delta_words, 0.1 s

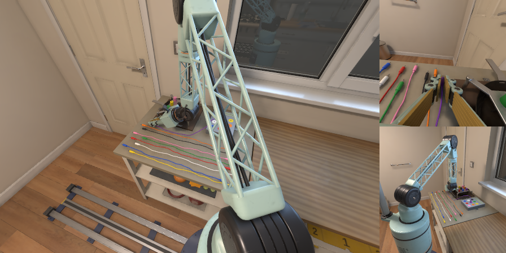R -251 733 773, -74 58 34, 42 0 91, 10. Base. Camera 1560, 0 71 71, 100 0 0

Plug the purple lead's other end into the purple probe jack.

R up 6 tipright 1 close 10 B500500500
